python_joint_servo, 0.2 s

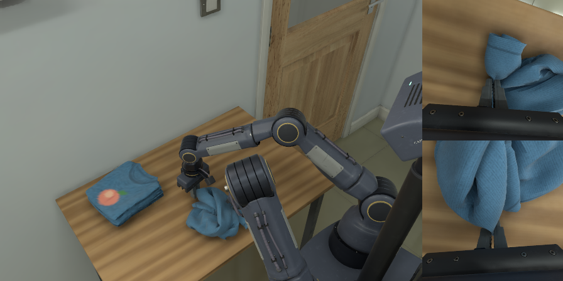R joints -25 66 2 56 -22 68 36, 577 46 14, 0 -1 -100, 0 100 -1, 4. L joints -32 40 3 110 -47 38 72, 425 -3 24, 26 0 -97, 0 100 0, 2. Torso joints 408. Base. Camera -76 630 1105, 50 -52 -69, -73 -68 -2
right.servo_j([-0.442, 1.155, 0.035, 0.978, -0.379, 1.194, 0.630])
right.gripper.move(0.004)
left.servo_j([-0.564, 0.701, 0.059, 1.923, -0.828, 0.668, 1.261])
left.gripper.move(0.002)
torso.move(0.408)
base.move(0.000, 0.000, 0.000)

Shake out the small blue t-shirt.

right.servo_j([-0.431, 1.161, 0.059, 0.979, -0.402, 1.193, 0.642])
left.servo_j([-0.548, 0.707, 0.073, 1.925, -0.848, 0.667, 1.276])
left.gripper.move(0.004)
torso.move(0.419)
